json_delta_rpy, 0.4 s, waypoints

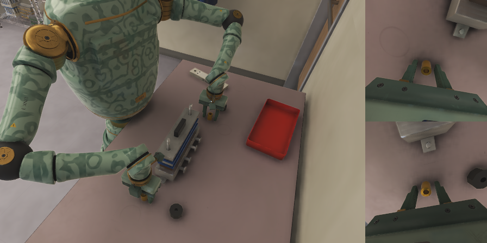R 410 -267 17, 0 0 -100, 97 23 0, 43. L 375 199 19, 0 0 -100, -97 -24 0, 43. Base. Camera 705 -496 752, -40 57 -72, 79 61 5

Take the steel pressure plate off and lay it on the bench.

{"right": {"position": {"x": 6.8, "y": 2.9, "z": 148.5}, "rotation": {"roll": 0.0, "pitch": 0.1, "yaw": 0.2}}, "left": {"position": {"x": -0.3, "y": -9.5, "z": 157.8}}, "base": {"forward": 0.2, "left": 0.0, "turn_left": 0.0}}
